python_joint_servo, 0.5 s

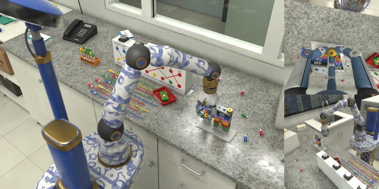R joints 23 20 -14 100 5 61 -106, 427 -255 1045, 0 -1 -100, 40 92 0, 19, tips 0 -17 146, 15 9 146, -15 9 146. Torso joints 555. Base. Camera -529 -692 2036, 58 50 -64, 62 -78 -5
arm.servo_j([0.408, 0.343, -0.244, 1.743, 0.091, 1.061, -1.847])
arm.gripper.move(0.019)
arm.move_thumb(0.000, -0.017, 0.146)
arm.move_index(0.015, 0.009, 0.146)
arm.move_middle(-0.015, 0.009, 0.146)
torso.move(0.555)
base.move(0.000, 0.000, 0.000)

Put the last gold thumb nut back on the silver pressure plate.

arm.servo_j([0.501, 0.492, -0.077, 1.355, 0.040, 1.289, -2.782])
arm.gripper.move(0.004)
arm.move_thumb(0.000, -0.005, 0.140)
arm.move_index(0.000, 0.001, 0.138)
arm.move_middle(0.000, -0.001, 0.137)
